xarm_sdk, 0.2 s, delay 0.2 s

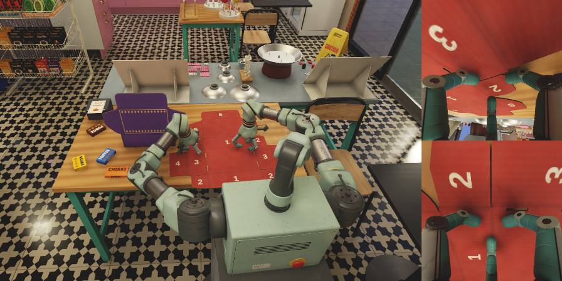R 621 -73 0, 1 0 -100, -87 49 -1, 41, tips 0 -29 131, 24 14 130, -25 14 130. L 629 190 12, 29 -27 -92, 6 96 -26, 48, tips 0 34 134, 27 -16 132, -27 -16 132. Base. Camera -390 232 985, 73 -9 -67, -11 -99 1
right.set_servo_cartesian([620.6, -73.5, 0.2, -179.7, 0.4, -119.5])
right.set_gripper_position(246)
right.move_thumb(0.0, -29.2, 130.7)
right.move_index(23.8, 13.8, 130.2)
right.move_middle(-25.4, 13.9, 130.4)
left.set_servo_cartesian([628.9, 190.3, 11.5, -164.2, 17.1, -179.1])
left.set_gripper_position(286)
left.move_thumb(0.0, 33.6, 133.8)
left.move_index(27.1, -15.5, 132.2)
left.move_middle(-26.6, -15.6, 132.1)
base.move(0.0, 0.0, 0.0)

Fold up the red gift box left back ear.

right.set_servo_cartesian([619.0, -74.8, -8.3, -180.0, 0.0, -119.4])
right.set_gripper_position(269)
right.move_thumb(0.0, -30.2, 132.1)
right.move_index(26.1, 14.8, 132.3)
right.move_middle(-25.9, 14.8, 132.1)
left.set_servo_cartesian([628.9, 181.7, 38.1, -160.3, 16.9, -179.2])
left.set_gripper_position(273)
left.move_thumb(0.0, 29.0, 132.1)
left.move_index(27.4, -15.6, 132.3)
left.move_middle(-26.7, -15.9, 132.3)
